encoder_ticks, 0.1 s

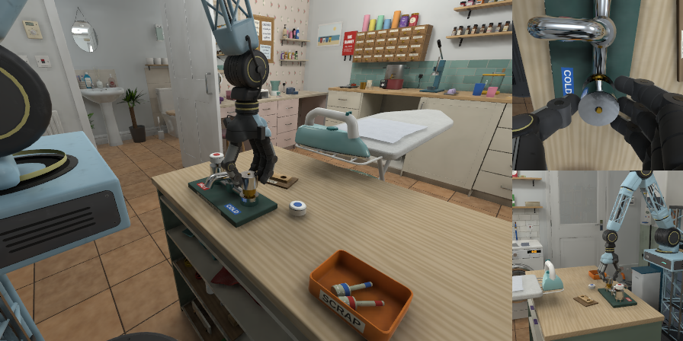R joints -7 24 -4 135 5 21 1, 504 21 105, 0 0 -100, 100 -4 0, 47, tips 0 -35 176, 30 30 178, 0 35 179, -30 30 178. Torso joints 476. Camera 129 -455 386, 59 70 -40, 76 -65 -1
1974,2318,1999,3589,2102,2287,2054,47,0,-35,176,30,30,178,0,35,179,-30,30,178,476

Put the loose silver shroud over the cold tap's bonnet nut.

1979,2342,2005,3591,2107,2260,2050,32,0,-27,174,30,27,177,0,28,177,-30,27,177,477
